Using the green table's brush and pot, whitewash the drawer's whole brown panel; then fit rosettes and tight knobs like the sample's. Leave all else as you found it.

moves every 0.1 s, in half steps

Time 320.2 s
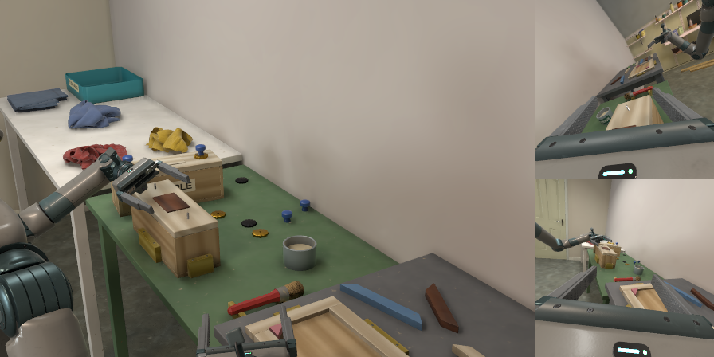C522 R488673503494507600600494507128e442736433 L432679660574507433436535432128e318710663

R498498499500500500460 L498498499500500500460
R501500498497502501460 L498494499502498501460
R507500499495506502460 L497488501507496503465
R516504498491514505462 L495474502514490508500
R527506498486522507500 L492462503521484513500
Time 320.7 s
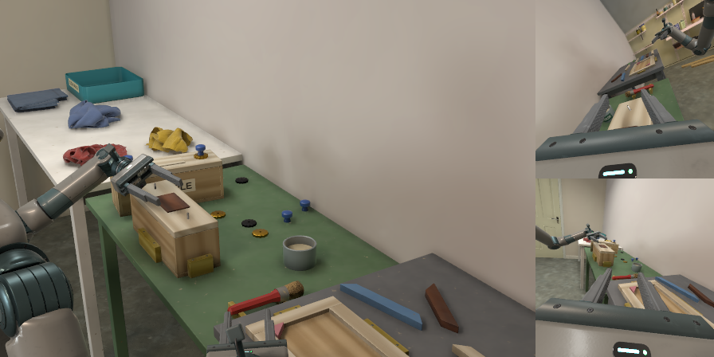C522 R490673503498511599600496502060e442735431 L432677661576512436437536431075e316708664

R535510500481528509500 L489452506527478518500
R542512498476530510500 L485450509531476520500
R543512496476532510500 L480452511533474520500
R545514497476534511500 L477458514533474520500
R543512496476534511500 L470464514535474521500
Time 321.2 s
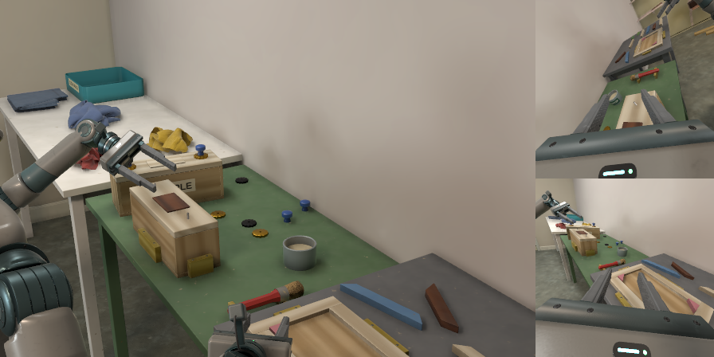C522 R499676503519528594598502480060e443729423 L429668663582537457444543430075e307692671

R544512494476534511500 L466468514535474521500
R542512494476534511500 L461474514535474521500
R542514494476534511500 L458476517533474520500
R542512494476534511500 L456478516533474520500
R542512492476534510500 L455478518533474520500
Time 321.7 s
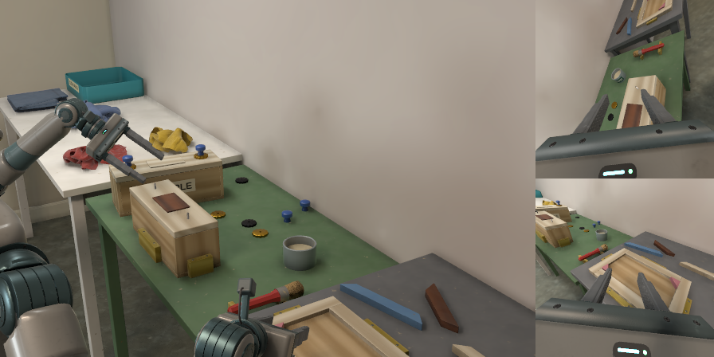C522 R509679502538547580589505455060e448719415 L421663666581557485450553431075e299676675

R541512491476534510500 L455478518535474521500
R541512491476534511500 L454480517535474521500
R539512490476532511500 L454478515533476520500
R536510491477532512500 L454478515531476520500
R530508491481526509500 L461480514527480518500
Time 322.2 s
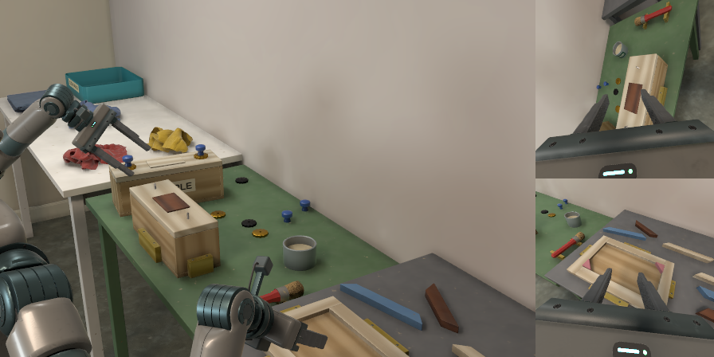C522 R517682501550563560576502435060e458704409 L411658670571569515454562436075e299665677

R522506494486520507500 L469484511521484513500
R513502495490512502500 L480490507514490508500
hold
R501498498
hold
hold
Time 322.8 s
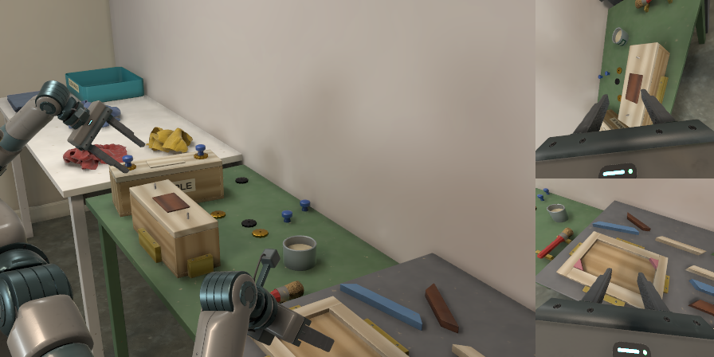C522 R520683500553567552571499429060e462696408 L408657671567571524454564439075e301662678

hold
hold
R496498498
R496496498 L497498497
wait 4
B501504499
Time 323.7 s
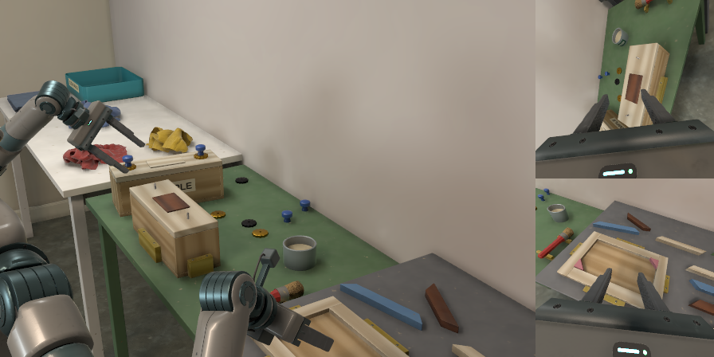C522 R520683500553567552571499429060e462696408 L408657671567571524454564439075e301662678

B504512497
L497498503 B506520494
R495496507 B509528492
B511535490
B513541488
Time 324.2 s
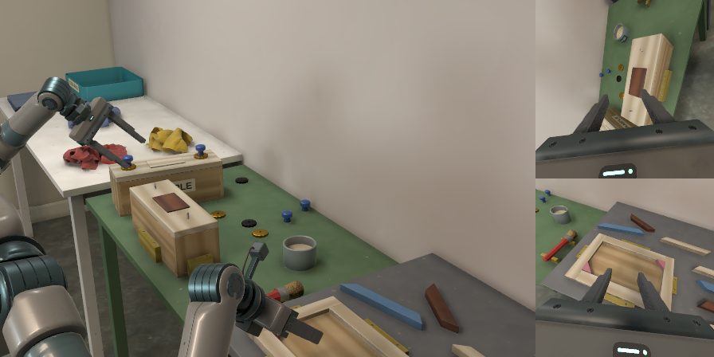C522 R515683507554567551569500428060e455696416 L407657681567571523453564440075e300662690

B515547486
B517552484
B519557483
B520561482
B521565481
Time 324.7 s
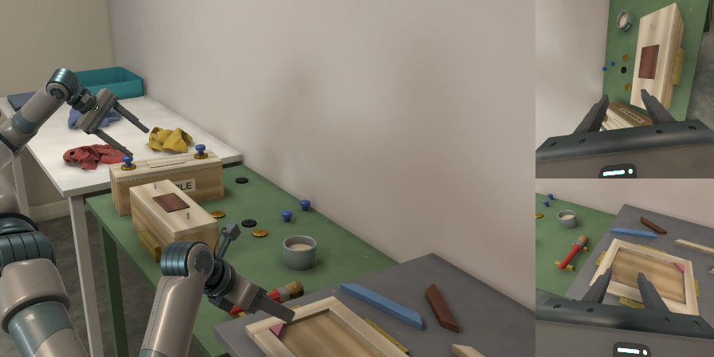C522 R503683525557567548565500424060e438696438 L406657705568571519449564443075e299662721

B522567480
B522568480
B522568480
B522568480
B522566480
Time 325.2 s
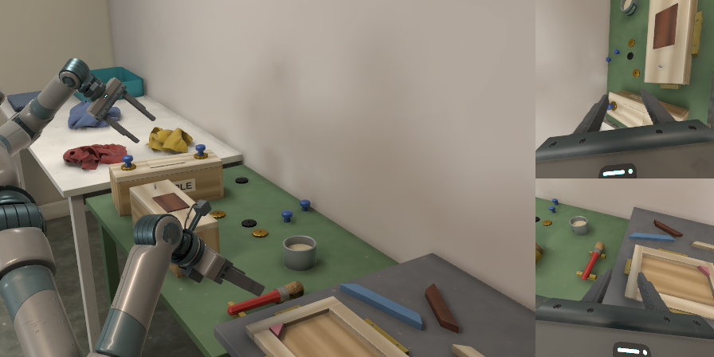C522 R489683550560567543559499419060e417696467 L405657736570571513445564447075e301662760

B521564480
B520561482
B519558483
B517553484
B515547486
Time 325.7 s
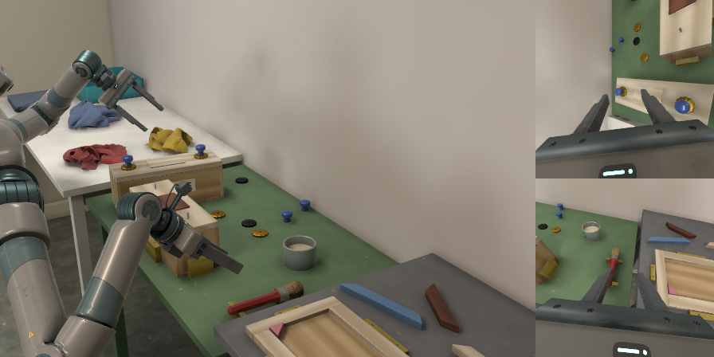C522 R478683572563567539553499415060e401696494 L408657764570571509442564450075e305662794

B513541488
B511534490
B509527492
B506519494
R498500495502500501500 B504512496
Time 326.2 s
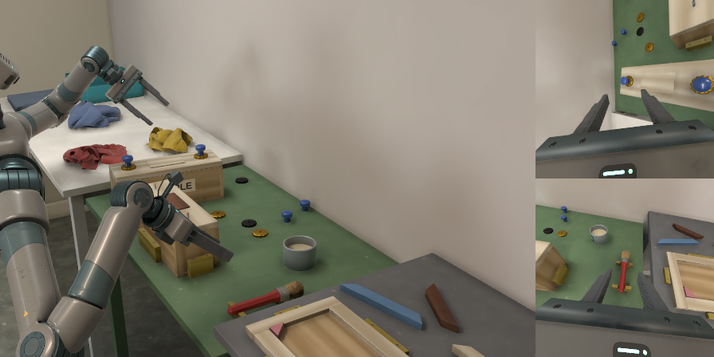C522 R473683584565567537550499413060e394696509 L409657778571571506440564452075e308662812

R498500495
hold
hold
hold
hold
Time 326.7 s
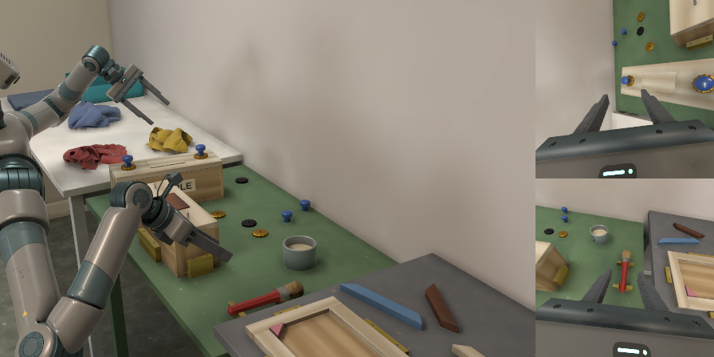C522 R473683584564567537550500413060e393697510 L410657778571571506440564453075e308662813

R499500502
R505508504
R513522505
R527542513499500502500
R540562519
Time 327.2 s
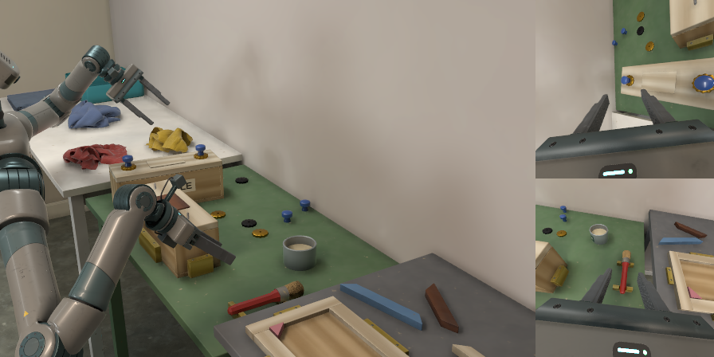C522 R475686585564567537550500413060e393698511 L410657779571571506440564453075e308662813

R548576525498500504500
R552584526
R553586524498502504500
R547582522
R536566517497502501500
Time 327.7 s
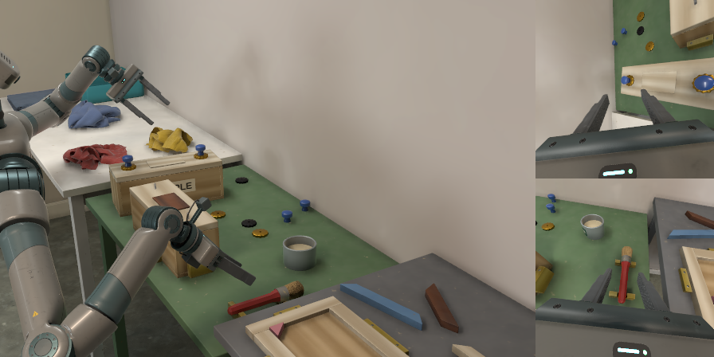C522 R486704591562569536549501413060e394701513 L410657779571571506440564453075e308662813

R523548512
R511526505
R504512502
R500502500500500500500
hold
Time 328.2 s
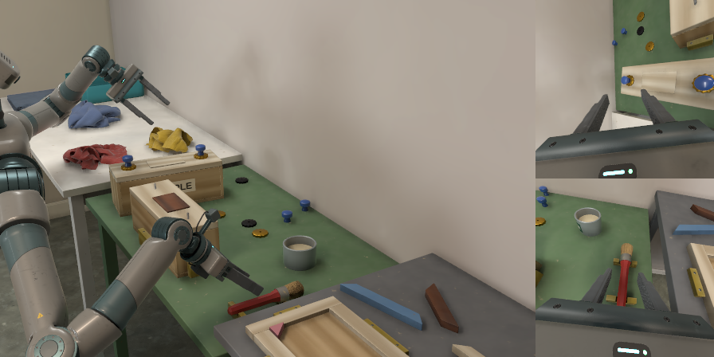C522 R489711592563570535549500413060e395703515 L410657779571571506440564453075e308662813

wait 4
R499496497
hold
hold
hold
R507512503
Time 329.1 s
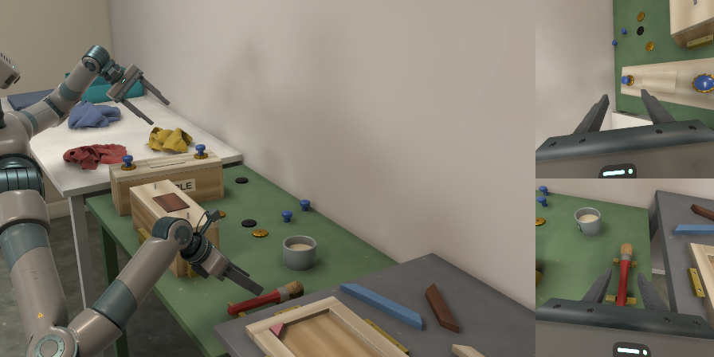C522 R489710592562570535549500413060e395703515 L410657779571571506440564453075e308662813

R518528510500498500500
R528548516
R533558518
R532560518
R524554515
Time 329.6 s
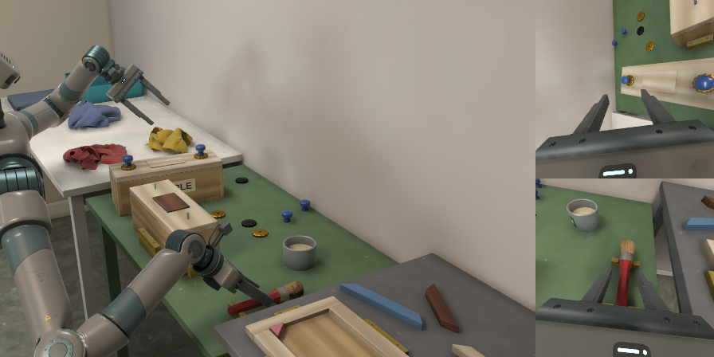C522 R496721595562570535550500413060e396707518 L410657779571571506440564453075e308662813

R518542510
R510532507
R505518504
hold
hold
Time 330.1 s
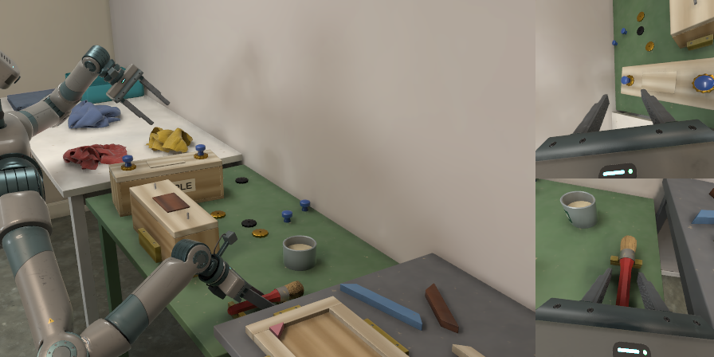C522 R498727597562570536550500413060e396711521 L410657779571571506440564453075e308662813

hold
R498498499500500500460
R498498499500500500460
R498498499500500500460
R498498499500500500478
R498496499
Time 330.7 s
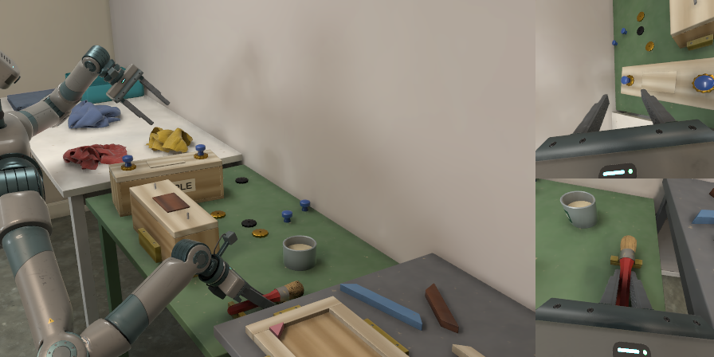C522 R498727597562570536550500413022e396711521 L410657779571571506440564453075e308662813

R498486499
R498472499 L498498499502502501500
R502452501495498496500 L498498499513514501500
R505440504490496493500 L498498499530528502500
R511440511481490490500 L497498501555554504500
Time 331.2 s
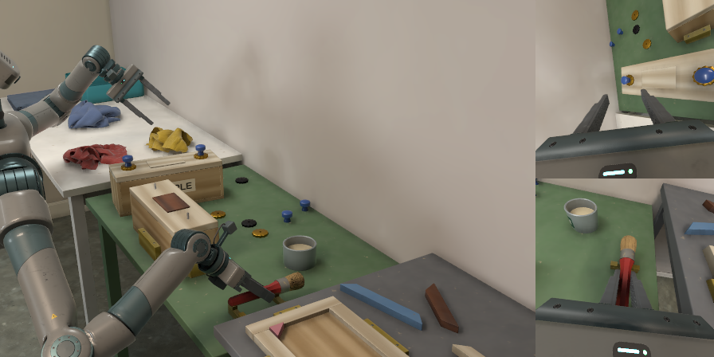C522 R498719597563570534551496414022e399707520 L410657778571571506435568466075e308661813

R517446516472486484500 L496498498576576506500
R523458523465482481500 L498498499590592508500
R525462528462480482500 L498500499596598508500
R526466531461478484500 L497498501599598507500
R525466532461478486500 L497498501599598507500
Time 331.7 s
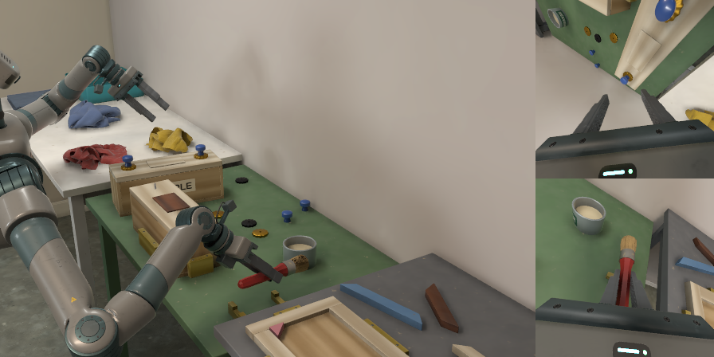C522 R504711603567570524560468427022e412698522 L410657779571571506439556557075e306659813

R524466532461478486500 L496498500599598507500
R524466532460476487500 L496498498598600509500
R521466533460476487500 L498498499599600507500
R521466533461474490500 L498498499599598507500
R521466533461474490500 L498498499599598507500
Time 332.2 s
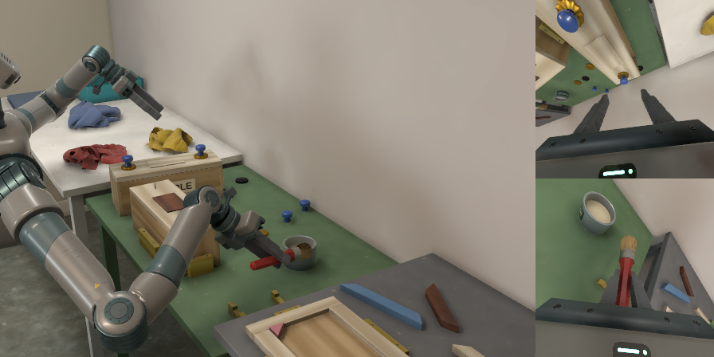C522 R509705610570569515567443452022e424693530 L410657779571571506501491600075e304657814

R519464532460474492500 L498498499601598508500
R518464534459474494500 L498498499601598508500
R518464534459474494500 L497498501599598507500
R518464536461472494500 L497498501598600509500
R516464535461472494500 L496498498598600509500
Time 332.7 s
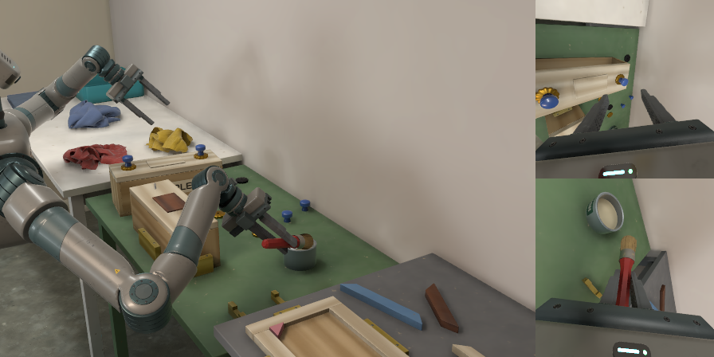C522 R513698617571570508570430485022e435689540 L410657779570571506562435544075e303656814

R515464537460472496500 L496498498599600507500
R515466537460472496500 L498498499599598507500
R514466539462472497500 L498498499599598507500
R514466539462472497500 L498498499599598507500
R512468540462472497500e538454544 L499498497599600507500
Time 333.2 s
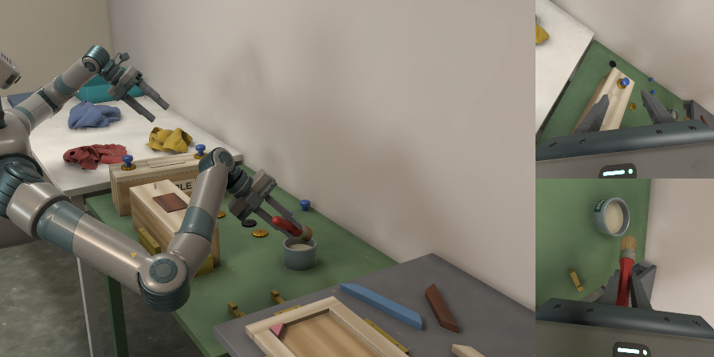C522 R517691625572570503568430521022e444683550 L410657779571570506562443446075e302654814

R511470541461470499500e536448539 L498498499599600507500
R511470541461470499500 L498498499599598507500
R510472543461470499500e532450542 L496498498595592507500
R510474543461470499500e529446538 L498498499567566506500e497492501
R508476542463470500500e527448539 L498498499535536504500
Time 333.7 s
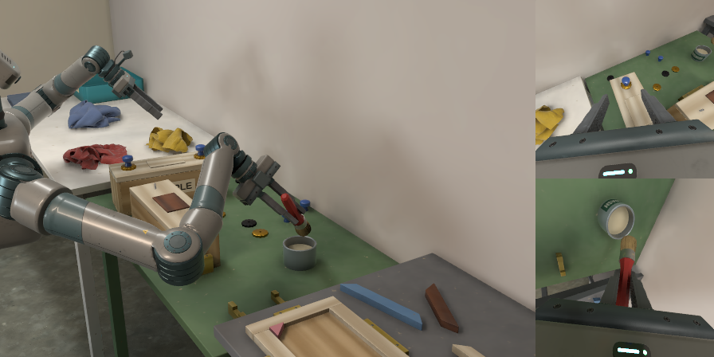C522 R520685635572569498559440554022e451672559 L410657779571570506511498401075e301653814

R508476542462470502500e525452543
R506480542462470502500e523446542 L497498497
R506482544462470502500e522450542
R506486544462470502500
R504488541464468502500
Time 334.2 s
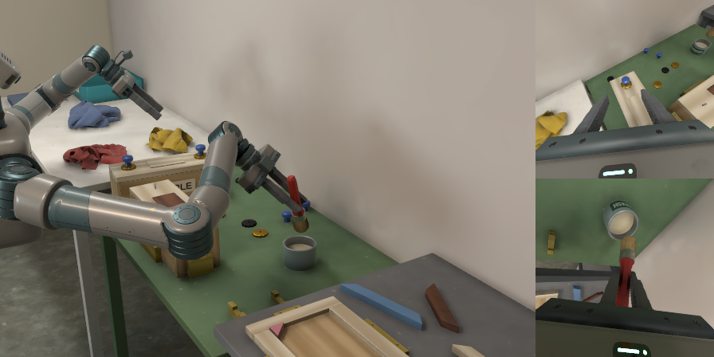C522 R521682644572569494544460580022e456661567 L410657779570571506508500400075e301652814

R504492541464468502500
R502494536465470500500
R501500533467472501500
R501500524471478501500
R502502516480484500500
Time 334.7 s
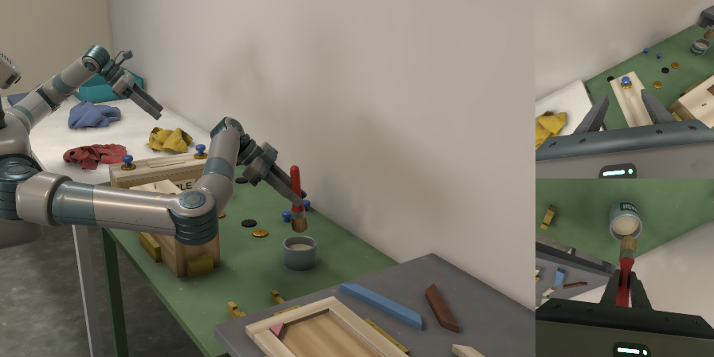C522 R522682651572568492527483595022e458657575 L410657779570571506508500400075e301652814

R501498507489490500500
hold
R498498499
hold
hold
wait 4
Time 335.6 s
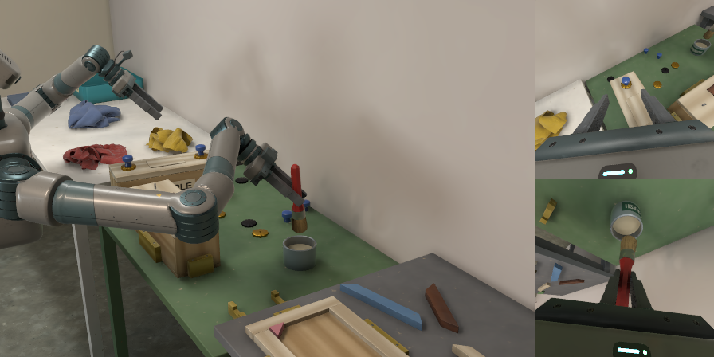C522 R522682652573568492524485596022e458656576 L410657779570571506508500400075e301652814

R499510497 L499498497
R499526497
R499550497
R499566497
R497572497
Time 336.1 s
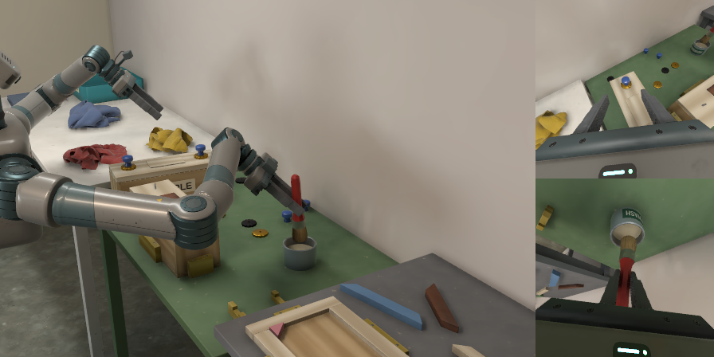C522 R522691652573568492524485596022e458659575 L410657779570571506508500400075e301652814

R497566497
R497548497
hold
R499496497
R498472499
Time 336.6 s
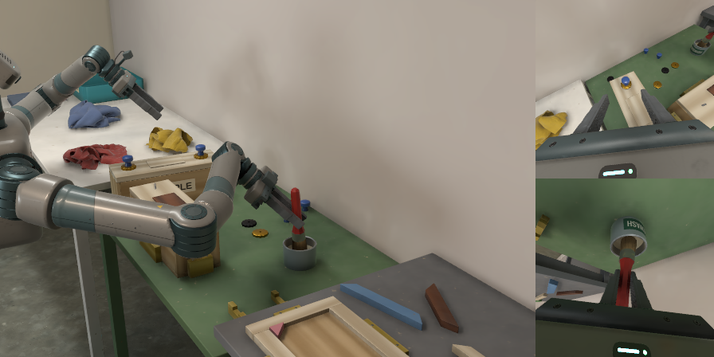C522 R522698652573568492524485596022e457664574 L410657779570571506508500400075e301652814

R496444500
R490426504502500501500
R473416517504498502500
R452416532506496502500e507446518
R427422550506490502500e509436525
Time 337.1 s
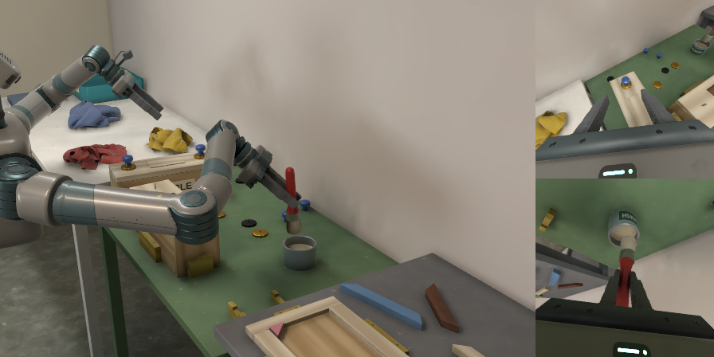C522 R517683655572569495522483596022e458657576 L410657779570571506508500400075e301652814

R408430563505486504500e507428525
R394440570504480506500e505432528
R389442573502476505500e503424529
R384450570498472506500e501428533
R382452569496470505500e497416538
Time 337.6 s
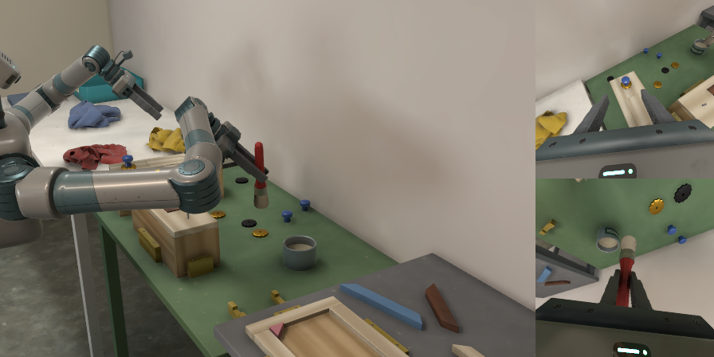C522 R495670670570571508507483598022e459641582 L410657779570571506508500400075e301652814

R378458568493468506500e493410543
R377460565492468503500e489408547
R376466563492470503500e485410557
R374470562490474502500e483408562
R371474559490478504500e475404574
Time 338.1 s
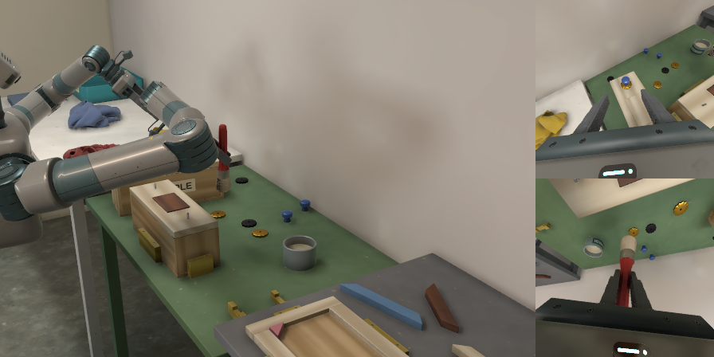C522 R469663685566573518486489598022e457621592 L410657779570571506508500400075e301652814

R371478554488480502500e469406584
R368482551487486501500e460402596
R369488547487492501500e447400606
R374498542487500501500e432396615
R386510534487506499500e430414616
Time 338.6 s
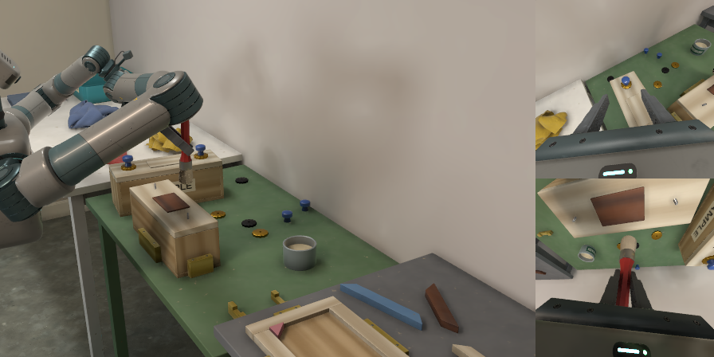C522 R441661695565575515479498598022e447599614 L410657779570571506508500400075e301652814

R412514524489510500500e435432598
R440516514491510501500e446448573
R469510506e463466541
hold
hold
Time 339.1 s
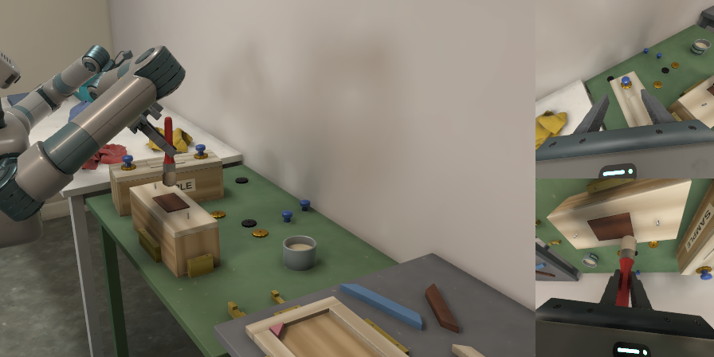C522 R431663698565575508484503599022e436588628 L410657779570571506508500400075e301652814

hold
hold
hold
R497506497
R498516495
